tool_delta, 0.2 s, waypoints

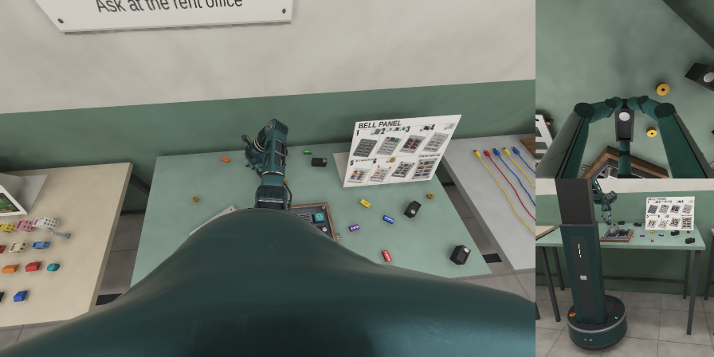R -41 747 450, 0 100 0, 99 0 15, 50, tips 0 -13 153, 11 7 153, -63 37 151. Base. Head -7 62. Camera 1664, 0 88 47, 100 0 0

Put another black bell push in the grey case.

R480514463500499514485t500505499i496498496m519489502
